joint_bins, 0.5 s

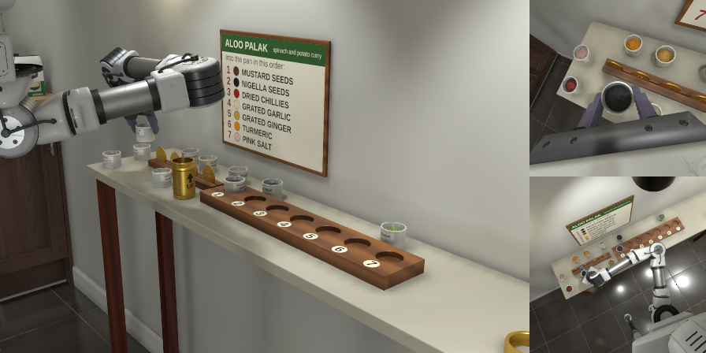R joints 21 99 -86 123 -110 73 65, 635 348 140, 41 37 -83, 67 -74 0, 49. Torso joints 666. Camera 27 -1226 536, 51 81 -31, 85 -53 0

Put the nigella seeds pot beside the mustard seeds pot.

190 130 142 149 140 130 119 91 130
